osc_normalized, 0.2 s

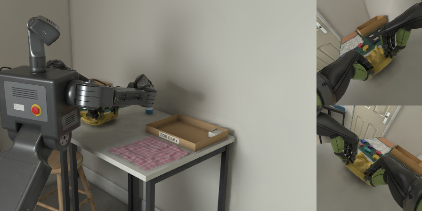R 528 -63 61, -26 19 -95, 0 98 20, 0, tips 16 37 125, 24 51 126, 4 52 127, -13 48 122, -28 49 109. L 441 -37 57, 31 1 -95, -54 -82 -18, 2, tips 16 -36 126, 21 -53 126, 3 -53 126, -13 -47 122, -28 -49 109. Base. Camera -1245 -1026 753, 88 35 -31, 38 -93 2

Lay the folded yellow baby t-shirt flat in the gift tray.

[0.007, 0.014, 0.077, -0.013, 0.004, 0.002, 1.00, 0.000, 0.000, 0.000, 0.000, 0.000, 0.000, 0.000, 0.000, 0.000, 0.000, 0.000, 0.000, 0.000, 0.000, 0.000, 0.006, 0.015, 0.077, -0.011, 0.019, -0.001, 1.00, 0.000, 0.000, 0.000, 0.000, 0.000, 0.000, 0.000, 0.000, 0.000, 0.000, 0.000, 0.000, 0.000, 0.000, 0.000, 0.000, 0.000, 0.000]
